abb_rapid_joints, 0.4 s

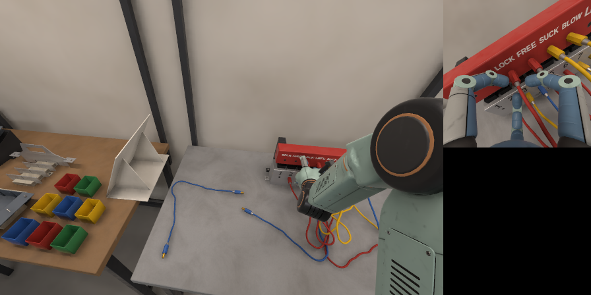R joints -1 29 129 17 -54 139, 589 -50 1028, 91 -23 -35, -42 -50 -76, 30, tips 0 -23 132, 20 11 133, -20 12 133. Torso joints 305. Base. Camera 53 222 1565, 75 11 -66, 14 -99 0
MoveAbsJ [-1.0,29.2,129.3,17.4,-54.2,139.1], vmax, fine, tool0;
g_MoveTo 30.3;
Set_thumb [0.0,-23.3,132.3];
Set_index [20.0,11.4,132.6];
Set_middle [-20.1,11.6,132.5];
Set_torso [304.7];
Set_base [0.0,0.0,0.0];

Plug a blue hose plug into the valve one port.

MoveAbsJ [-1.4,26.8,135.6,17.0,-58.0,140.4], vmax, fine, tool0;
g_MoveTo 30.6;
Set_thumb [0.0,-22.8,131.5];
Set_index [19.7,11.6,132.6];
Set_middle [-20.2,11.5,132.4];
Set_base [-0.1,0.0,0.0];
